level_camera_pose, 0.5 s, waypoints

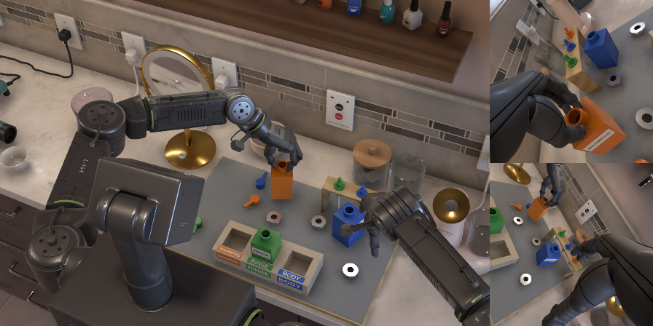R 169 1058 758, 0 100 0, -5 0 100, 81, tips 13 -11 103, 20 89 104, 5 90 105, -8 33 56, -18 33 51. L 13 1195 1047, 0 100 0, -100 0 10, 19, tips 12 -22 104, 21 -53 106, 5 -55 103, -8 -34 51, -17 -33 46. Base. Camera 2192, -5 75 66, 100 6 0
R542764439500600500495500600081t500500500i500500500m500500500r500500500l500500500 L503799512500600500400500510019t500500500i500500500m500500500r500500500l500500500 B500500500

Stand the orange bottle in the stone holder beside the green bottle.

L494790498500600499405500470004t503487497i498511496m500502500r500500497l500500498
